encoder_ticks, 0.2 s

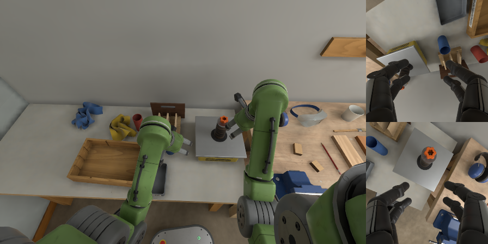R joints 13 -28 73 91 71 -160 127, 458 -279 245, 30 -6 -95, 34 -93 17, 68, tips 18 -42 147, 18 42 147, -18 42 147, -18 -42 147. L joints -32 23 -28 145 64 -152 -26, 444 -24 198, 37 -23 -90, 53 85 0, 72, tips 18 44 147, 18 -44 147, -18 -44 147, -18 44 147. Torso joints 848. Base. Camera 112 -9 790, 59 -8 -80, -13 -99 0
2191,1724,2875,3083,2856,225,3494,68,18,-42,147,18,42,147,-18,42,147,-18,-42,147,1685,2312,1735,3696,2772,315,1751,72,18,44,147,18,-44,147,-18,-44,147,-18,44,147,848,0,0,2048

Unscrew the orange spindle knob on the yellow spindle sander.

2194,1712,2880,3092,2859,222,3494,68,18,-42,147,18,42,147,-18,42,147,-18,-42,147,1680,2308,1734,3706,2773,309,1759,72,18,44,147,18,-45,147,-18,-45,147,-18,44,147,848,15,3,2040
